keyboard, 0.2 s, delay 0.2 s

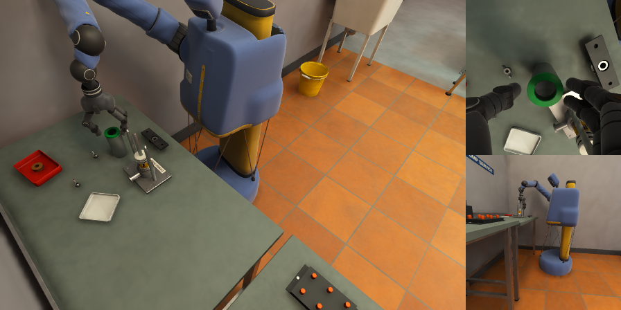R -455 756 772, 1 100 1, 97 -1 23, 68, tips 0 -46 177, 15 44 178, -15 44 178. Base. Camera 1697, 3 76 65, 100 -4 0

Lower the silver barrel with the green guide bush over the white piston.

> d1 f6 w1
